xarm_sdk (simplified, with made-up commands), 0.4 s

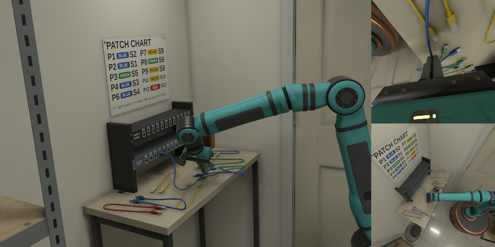R 665 202 61, 5 -49 -87, 100 9 0, 4. Camera -175 1374 599, 60 -76 -23, -79 -61 -6
arm.set_servo_cartesian([664.7, 201.9, 60.6, 179.7, 29.4, 95.0])
arm.set_gripper_position(30)

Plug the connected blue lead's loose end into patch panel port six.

arm.set_servo_cartesian([644.7, 199.7, 20.4, 179.9, 22.2, 95.1])
arm.set_gripper_position(0)
